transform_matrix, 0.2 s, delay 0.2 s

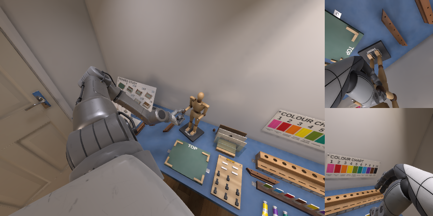R 596 -200 332, 47 23 -85, 87 -30 40, 42, tips 14 21 134, 26 79 135, 7 80 135, -11 44 71. L 534 480 238, 99 15 6, -10 26 96, 5, tips 16 -36 134, 17 -66 135, 7 -48 68, -11 -46 60. Base. Head 57 42. Camera 100 71 803, 40 62 -67, 84 -55 0
right matrix: 0.159 0.868 0.470 0.596 0.926 -0.296 0.234 -0.200 0.342 0.398 -0.851 0.332; gripper: 0.042; thumb: 0.014 0.021 0.134; index: 0.026 0.079 0.135; middle: 0.007 0.080 0.135; ring: -0.011 0.044 0.071
left matrix: -0.128 -0.100 0.987 0.534 0.953 0.263 0.150 0.480 -0.274 0.960 0.062 0.238; gripper: 0.005; thumb: 0.016 -0.036 0.134; index: 0.017 -0.066 0.135; middle: 0.007 -0.048 0.068; ring: -0.011 -0.046 0.060
base: 0.000 0.000 0.000
head: 0.991 0.734

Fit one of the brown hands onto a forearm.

right matrix: 0.159 0.868 0.470 0.596 0.926 -0.296 0.233 -0.200 0.342 0.399 -0.851 0.332; thumb: 0.014 0.022 0.134; index: 0.027 0.080 0.135; ring: -0.011 0.043 0.070
left matrix: -0.128 -0.100 0.987 0.539 0.953 0.263 0.150 0.480 -0.275 0.960 0.062 0.238; gripper: 0.000; thumb: 0.017 -0.047 0.131; index: 0.019 -0.055 0.132; ring: -0.011 -0.045 0.060
